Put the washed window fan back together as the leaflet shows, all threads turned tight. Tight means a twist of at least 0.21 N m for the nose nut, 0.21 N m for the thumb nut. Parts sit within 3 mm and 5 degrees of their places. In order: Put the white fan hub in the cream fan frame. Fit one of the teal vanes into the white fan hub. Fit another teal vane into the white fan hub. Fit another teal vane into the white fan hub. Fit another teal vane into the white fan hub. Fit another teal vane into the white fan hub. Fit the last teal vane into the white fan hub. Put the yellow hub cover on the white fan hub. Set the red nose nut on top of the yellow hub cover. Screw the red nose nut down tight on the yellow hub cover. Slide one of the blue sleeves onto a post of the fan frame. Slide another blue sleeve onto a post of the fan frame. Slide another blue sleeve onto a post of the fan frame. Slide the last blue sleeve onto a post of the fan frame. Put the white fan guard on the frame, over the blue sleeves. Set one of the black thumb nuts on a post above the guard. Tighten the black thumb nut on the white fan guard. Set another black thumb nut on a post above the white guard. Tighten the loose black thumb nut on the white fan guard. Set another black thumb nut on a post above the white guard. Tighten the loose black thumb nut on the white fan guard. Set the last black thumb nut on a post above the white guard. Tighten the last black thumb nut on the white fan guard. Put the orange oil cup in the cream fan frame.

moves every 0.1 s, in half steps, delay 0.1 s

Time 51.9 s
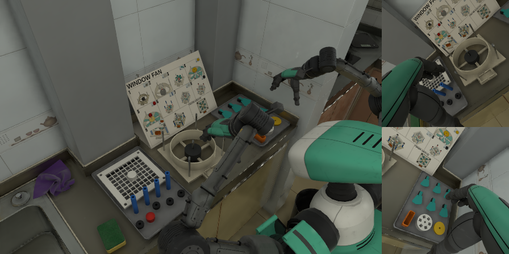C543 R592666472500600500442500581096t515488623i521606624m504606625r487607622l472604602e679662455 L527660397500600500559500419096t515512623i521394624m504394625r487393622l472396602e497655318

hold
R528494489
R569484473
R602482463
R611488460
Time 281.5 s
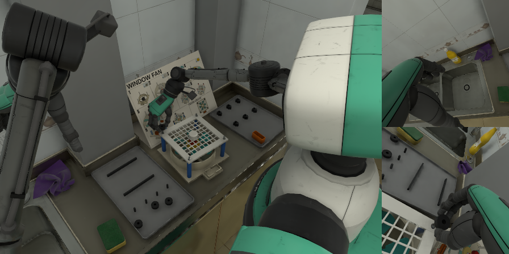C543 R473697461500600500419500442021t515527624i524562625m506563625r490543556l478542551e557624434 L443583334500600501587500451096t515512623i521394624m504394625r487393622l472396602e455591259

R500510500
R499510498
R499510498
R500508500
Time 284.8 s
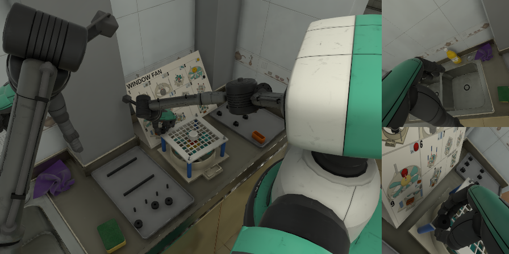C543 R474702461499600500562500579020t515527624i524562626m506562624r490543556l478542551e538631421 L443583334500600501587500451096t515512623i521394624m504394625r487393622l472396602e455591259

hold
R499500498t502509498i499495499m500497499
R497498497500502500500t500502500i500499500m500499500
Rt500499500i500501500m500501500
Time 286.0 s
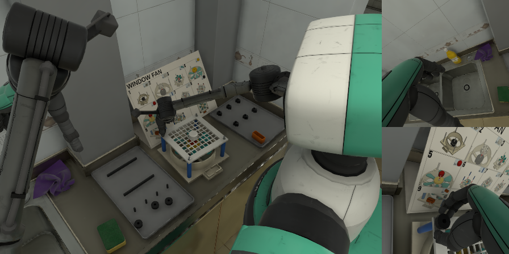C543 R474702460501600500466500594029t515524624i524567625m505567624r490543556l478542551e565625436 L444582334500600501587500451096t515512623i521394624m504394625r487393622l472396602e455591259

R500498500499390502500r500500502l501499502e553464522
R500498500499406502500r500500501
R499496502501428504500
R499498502501440504500m501499500
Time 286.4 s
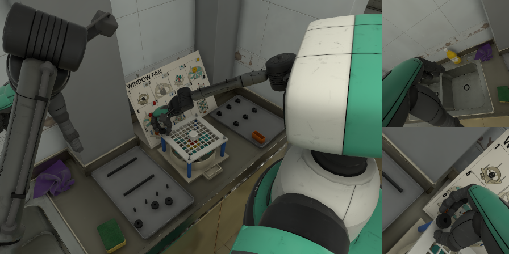C543 R474702460501600500412501547030t515524624i524570625m505569625r490541560l479540554e573620439 L444583334500600501587500451096t515512623i521394624m504394625r487393622l472396602e455591259

R499498504501442502500
R499498504500442500500l500500501
R499498502501442502500m500501500r500500502l500499502
R501498502501442502500t500501500m500501501l500498503
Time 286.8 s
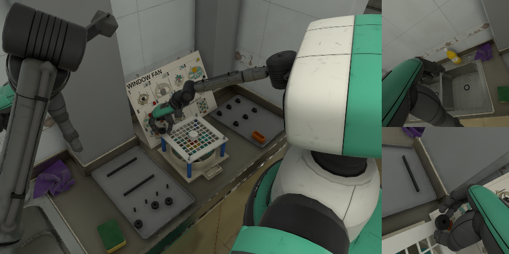C543 R474702461500600500400500507030t515524624i524570625m506568625r490541560l479540554e571621439 L443582334500600501587500451096t515512623i521394624m504394625r487393622l472396602e455591259

R499498502502434499500t500505500i500496500m500497501r500499506l500499505e467538481
R501500502502422499500i500495500
R502504499500416500500t500505500i500495500m500495500
R499500498501442502500t500504500i500499500m500494500
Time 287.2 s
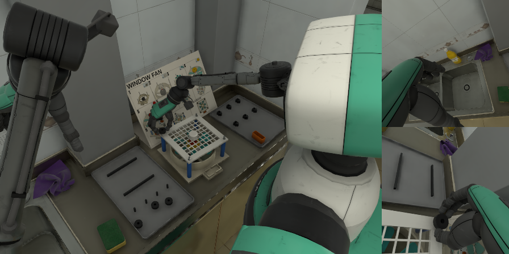C543 R474702461500600500410500457023t515528624i524567626m506566626r490540566l478539559e560628434 L444582334500600501587500451096t515512623i521394624m504394625r487393622l472396602e455591259

R499500498501476502500t500501500i500498500m500499500
Rt500509498i499497499m500498499r500500498l501500499
R502500499500504500500t500514496i499494498m500496497r500500497l501500497
R500500500501534498500t500511497i499496499m500496498
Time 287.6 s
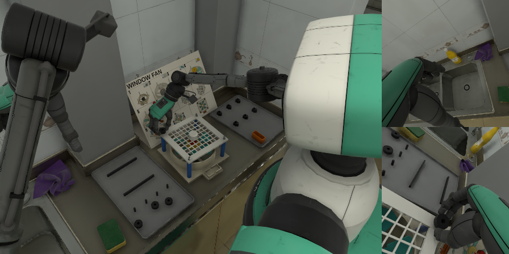C543 R474701461499600500419499441021t516528625i524565625m506564626r490540565l479539559e556628433 L443583334500600501587500451096t515512623i521394624m504394625r487393622l472396602e455591259

R500498500501570498500r500500497l501500497
R502498499500582500500r500500497l501501497
R501498498499576502500t501511497i499495499r500500497
R499498498498568501500t501512497m500494498r500500497l500500498
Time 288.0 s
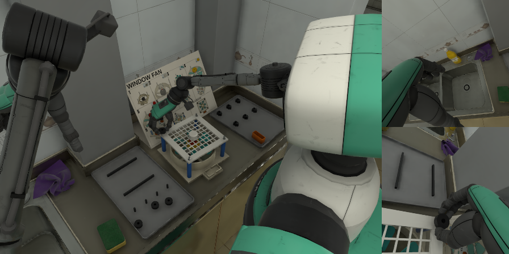C543 R474702461501600501403501477021t515529624i524565625m506564625r490540562l479539556e568626437 L444583334500600501587500451096t515512623i521394624m504394625r487393622l472396602e455591259

R499498496498564501500t502513496i499494498r500500497l500500498
R499498496498564501500m500493497l500500498e517502501
R499498496498566501500t503513496r499501498l500501498e515524493
R498498499498568501500t504513496e506540486
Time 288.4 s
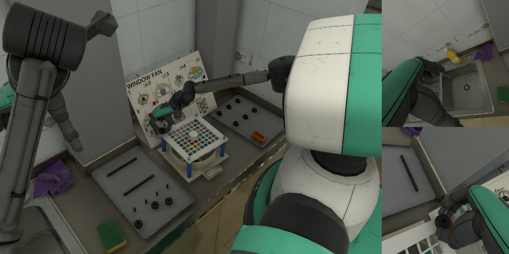C543 R474702461500600500405500531020t513529624i524564625m506565625r491540558l479540553e575625438 L443583334500600501587500451096t515512623i521394624m504394625r487393622l472396602e455591259

R498498499498582501500e494548479
R500498500498600499500t505514497r500501499l500501499
R498498501499612498500
R498498501499614498500
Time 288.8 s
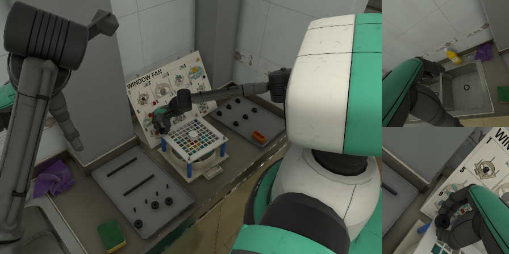C543 R474702461499600499442500581020t514529624i524564625m507564625r490541557l478541551e570634433 L444582334500600501587500451096t515512623i521394624m504394625r487393622l472396602e455591259

R498498501499614498500t504514496r500501499
R499498502499614498500
R499500502499614496500e388502446
R499500502497612497500
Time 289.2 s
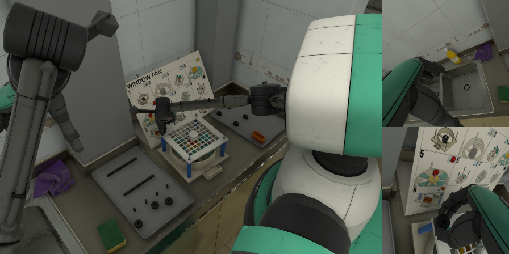C543 R474702461498600500519500598020t514528624i523563625m506564625r490542556l478541551e551639424 L444582334500600501587500451096t515512623i521394624m504394625r487393622l472396602e455591259

R500500500499582496500
R500500500499538496500i500497499m499495498r500501500
R500500500
hold
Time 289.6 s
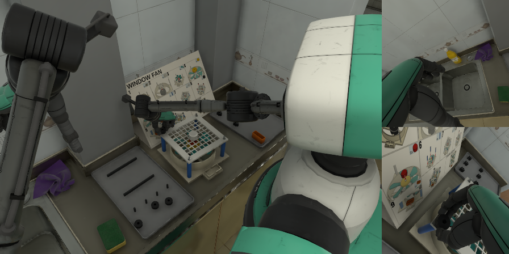C543 R473702461499600501561500579020t513528624i523563625m506564625r490542556l478541551e539637417 L443583334500600501587500451096t515512623i521394624m504394625r487393622l472396602e455591259

Rt506513496
Rt503506499i500498500m500497500
Rt499500500i500501500m500501500
R500500500498502501500t500499500m500501500
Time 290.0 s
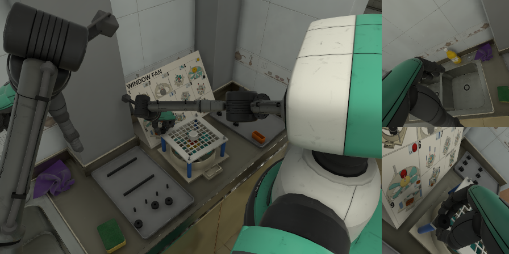C543 R473701461499600501561500579020t513528624i524564625m505564625r490543556l478541551e539637417 L444582334500600501587500451096t515512623i521394624m504394625r487393622l472396602e455591259

R502502499t500498500i500502500m500502500
R502502499498472499500i500503500m500502500
R502500499499428498500t500498500m500502500e575508548
R504500499502400499500
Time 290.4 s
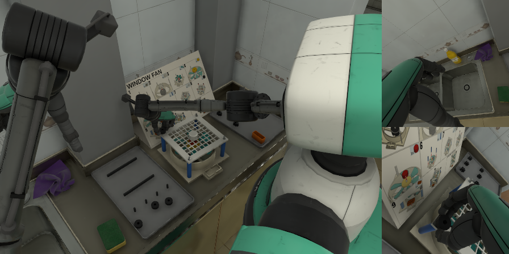C543 R473701461499600500549500587026t513526624i524566625m505567625r490543556l478541551e546638422 L443583334500600501587500451096t515512623i521394624m504394625r487393622l472396602e455591259

R507500496500390500500t501498500r500499501l500499501
R505500496500388500500
R501498498500388500500t501500500i500501500m501501500r500500503l501498502e590470544
R499498498501388502500t501500500r500499504l501499505
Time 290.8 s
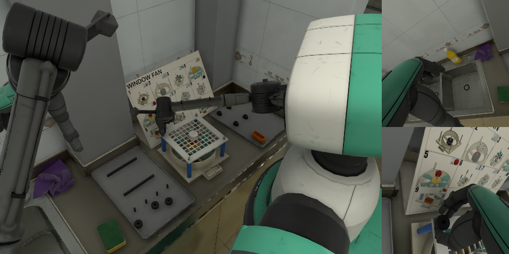C543 R474702461500600500482500598028t513524624i524567625m505568625r490542557l478541552e562637430 L444582334500600501587500451096t515512623i521394624m504394625r487393622l472396602e455591259

R501500498501386502500i500502501
R502500499501398502500t501500500r500497504l500500503e539460524
R501498504499416502500r500498504l500500502
R501496504499428502500l500500502
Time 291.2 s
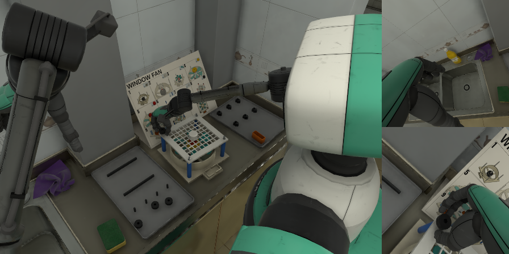C543 R474702460500600501413500550030t514524624i524569626m506569625r490540562l479539556e575627437 L444583334500600501587500451096t515512623i521394624m504394625r487393622l472396602e455591259

R499498504501434502500
R499498504501434502500r500501501l500500502
R499498502500432500500r500501501
R501500502500430500500t501502500i500496500m500497500r500501501
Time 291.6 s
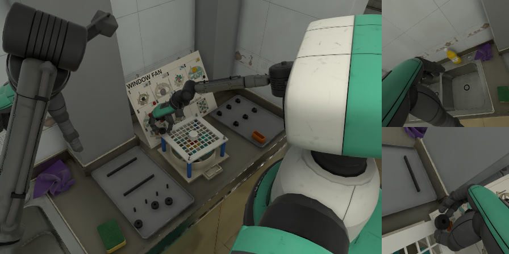C543 R474702461500600500400500502030t514524624i524569626m506569625r490540565l478539559e572627437 L443582334500600501587500451096t515512623i521394624m504394625r487393622l472396602e455591259

R501500502502422501500t501505500i500493500m500495500
R499502502502412501500m500495500
R498500499501430502500t500504500i500498499m500495500
Rt500499500m500495500
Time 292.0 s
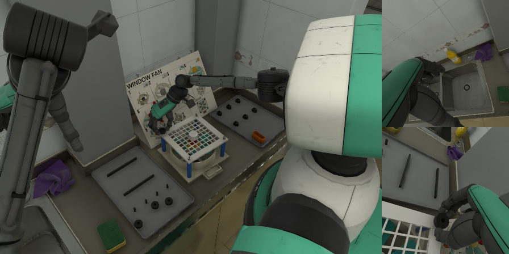C543 R473702461499600500415500447023t516527624i524565626m506565625r490540566l478539559e557630432 L444582334500600501587500451096t515512623i521394624m504394625r487393622l472396602e455591259

Rt499501500i499497500m500499500
Rt500508498i499494499m500498498l501500499
R502500501501524498500t500514497i499492499m500496498r500500497l501500497
R502500501499560498500t500512497i499494498
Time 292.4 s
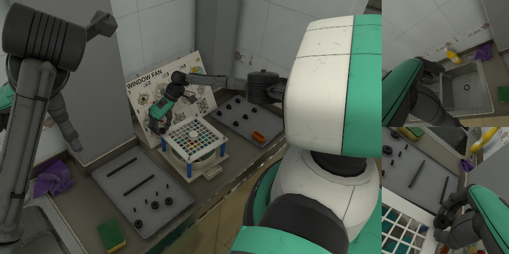C543 R473702460499600500418500443022t516526625i524563626m506563625r490540566l479539559e558630432 L443582334500600501587500451096t515512623i521394624m504394625r487393622l472396602e455591259

R502498501500582500500t501512497i499493498m500495498r500500497e588486530
R502498499501580502500t502513497m500494498r500500497l500500498
R501498498499572502500t503514496i498491497m500493497l500500498
R499498498498568501500r499500497l500501498
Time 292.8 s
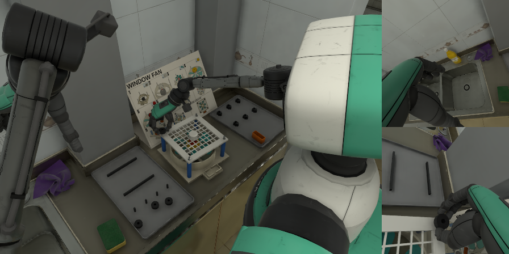C543 R474702461500600501401501488020t514528624i524563626m506563625r491540562l479539556e571628436 L444583334500600501587500451096t515512623i521394624m504394625r487393622l472396602e455591259

R499498496498568501500t504514496r499500497l501501498e521504500
R499498496498570501500l500501498e516530489
R499498498500572500500i499492498r500501497l500501498e506548479
R499498498499586498500e489554472
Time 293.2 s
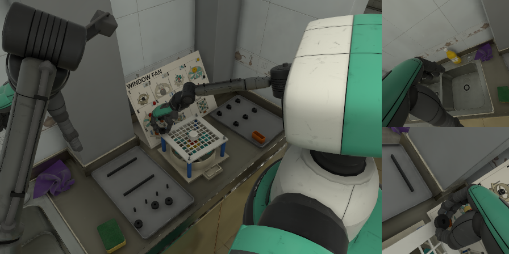C543 R474702461500600499410500543020t514528624i524563625m507563625r490540558l479541553e576632435 L443583334500600501587500451096t515512623i521394624m504394625r487393622l472396602e455591259

R500498500499602498500
R498498501499612498500t505514496i498491497m499492497r500501499l500501499
R498498501499614498500
R498498501499614498500
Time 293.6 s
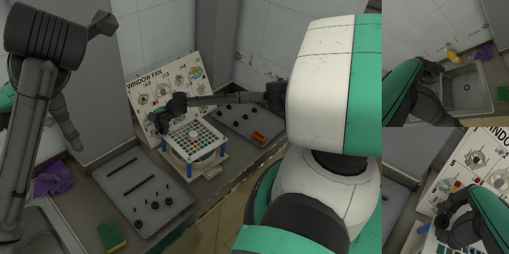C543 R474702461499600499462501592020t514528624i524563626m506563625r490542557l478542552e566641428 L444582334500600501587500451096t515512623i521394624m504394625r487393622l472396602e455591259

R498498501499614498500m500494498r500502499
R498498501499612498500e386498447
R498500501499610496500t504513497i499494498m500496498r500501500
R498500501499576496500t502506499i500498499m500498499r500499500
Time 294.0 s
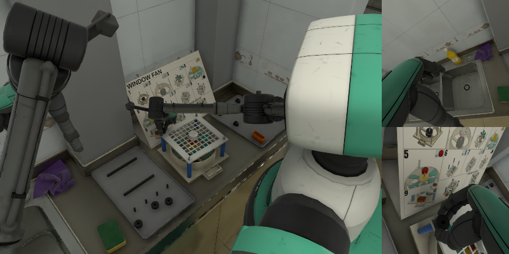C543 R474702461498600500541501591020t514527624i524562625m506562625r490543556l478542551e544642417 L444582334500600501587500451096t515512623i521394624m504394625r487393622l472396602e455591259

R498500499499534496500t501500500i500501500m500501500
Rt501499500i500501500r500499500
R500500500500500500500t501498500i500502500m500501500
R500498500500466500500t501498500i500503500m500502500
